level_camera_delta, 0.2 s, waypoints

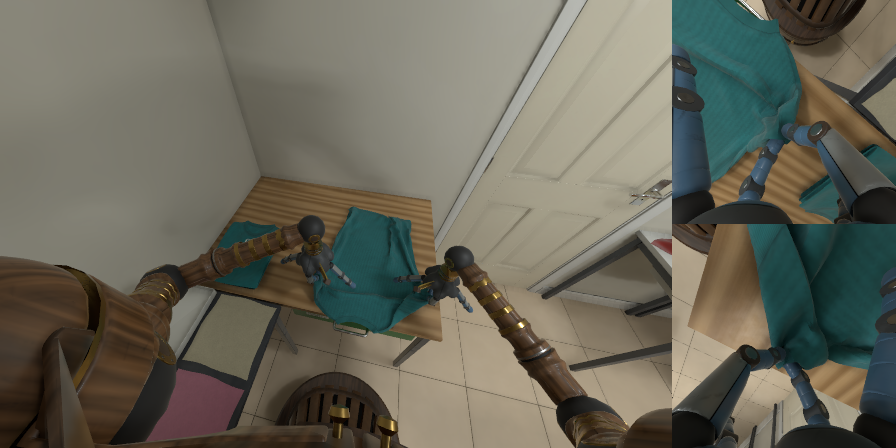R 383 880 374, 1 100 0, 42 0 91, 3, tips 0 -10 178, 146 0 157, 0 13 179, -143 0 160. L -74 790 420, 0 100 0, -35 0 -94, 1, tips 0 9 178, 144 0 159, 0 -12 178, -146 0 157. Base. Head 11 49. Camera 1696, 0 76 65, 100 0 0

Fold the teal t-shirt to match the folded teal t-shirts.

R500501500500501500497t500508495i500500500m500491495r496500496 L519501496500503500499t500492495i502500498m500509495r500500500 B500500500
